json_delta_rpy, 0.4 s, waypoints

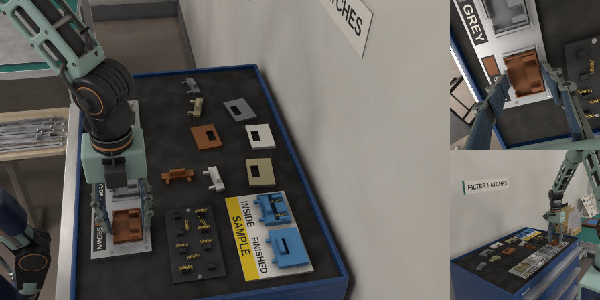R 400 -250 35, 0 -1 -100, 100 0 0, 58. Camera 454 -837 716, 15 73 -67, 98 -18 2

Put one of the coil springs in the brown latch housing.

{"arm": {"position": {"x": 17.7, "y": -20.7, "z": 17.3}, "rotation": {"roll": 0.0, "pitch": -0.1, "yaw": 0.0}, "grip": 0.24}}
